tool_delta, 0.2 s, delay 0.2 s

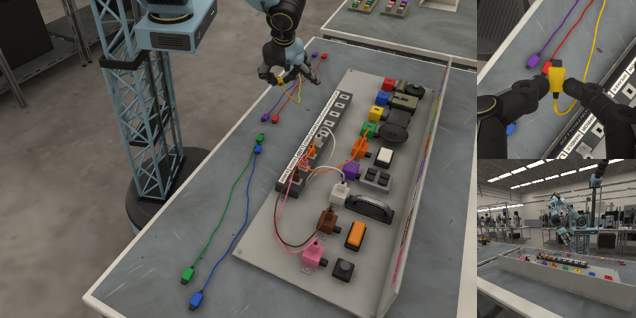R 130 591 980, 6 92 39, 99 -11 12, 14, tips 0 -20 176, 30 95 176, 0 17 177, -30 108 170. Base. Camera 773, 0 69 72, 100 0 0

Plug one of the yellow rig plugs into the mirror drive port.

R507528496473498552486t500511496i500500500m500482493r500500500 B500500500
